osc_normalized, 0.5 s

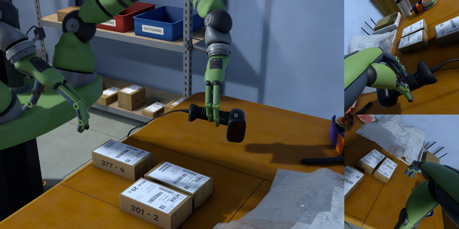R 497 -330 203, 0 0 -100, 100 -1 0, 118, tips 15 -47 128, 23 130 131, 7 130 131. L 693 79 109, 10 -1 -100, -42 90 -5, 49, tips 19 -18 147, 26 -70 146, 8 -94 150. Camera 1247 -1004 685, -49 76 -43, 84 54 -1

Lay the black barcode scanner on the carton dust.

[0.000, 0.000, 0.000, 0.000, 0.000, 0.000, -1.00, 0.000, 0.000, 0.000, 0.000, 0.000, 0.000, 0.000, 0.000, 0.000, 0.000, 0.000, 0.000, 0.000, 0.000, 0.000, 0.37, -0.001, 0.008, 0.001, -0.002, 0.007, -0.004, 0.001, 0.001, 0.000]
